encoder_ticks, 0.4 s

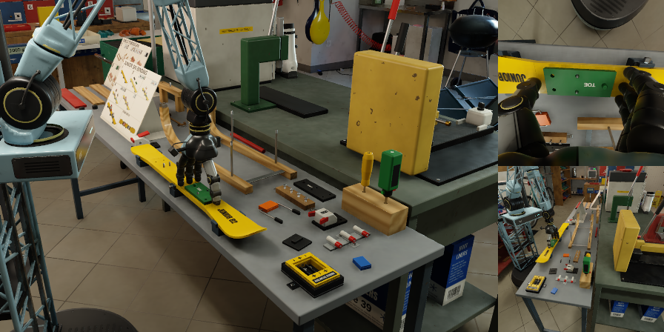R joints 1 31 6 136 -16 15 -95, 497 31 68, -1 -1 -100, -42 91 -1, 145, tips 0 -86 175, 30 83 178, 0 82 178, -30 83 177. Torso joints 555. Base. Camera 432 -1310 722, 14 91 -40, 99 -16 0
2062,2397,2121,3595,1869,2215,968,145,0,-86,175,30,83,178,0,82,178,-30,83,177,555,0,0,2048

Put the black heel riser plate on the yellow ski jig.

2079,2368,2139,3594,1876,2245,959,148,0,-88,175,30,86,178,0,86,178,-30,86,177,555,0,0,2048
